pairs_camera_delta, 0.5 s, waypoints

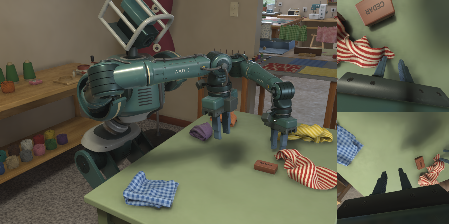R 159 60 954, 12 92 37, 69 -35 63, 32. L 390 128 1151, 3 95 31, -41 -27 87, 32. Base. Camera 1362, -2 -94 -35

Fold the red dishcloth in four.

R: position x=+0 y=+0 z=+0 | L: position x=+0 y=+14 z=+5 rotation rx=+0.0 ry=-0.1 rz=+0.0 | base forward=+0 left=+0 turn_left=+0.0
